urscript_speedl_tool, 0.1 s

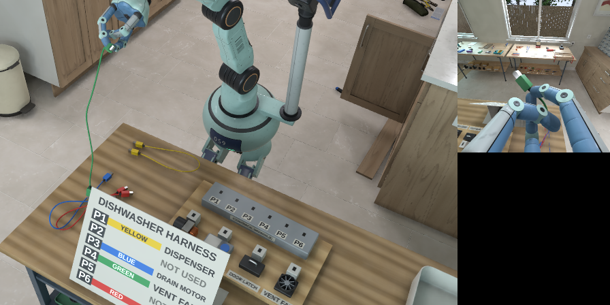R -222 699 988, -37 34 -86, -74 45 50, 11, tips 0 29 102, 6 -2 141, -6 -2 141. Base. Camera 1333, 6 72 69, 100 -9 0

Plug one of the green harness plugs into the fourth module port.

speedl(in_tool([-0.062, 0.030, -0.007, -0.08, -0.15, 0.03]), a=5)
rq_move(214)
set_thumb([0.000, 0.000, 0.000])
set_index([0.000, 0.000, 0.000])
set_middle([0.000, 0.000, 0.000])
set_base([0.000, 0.000, 0.00])
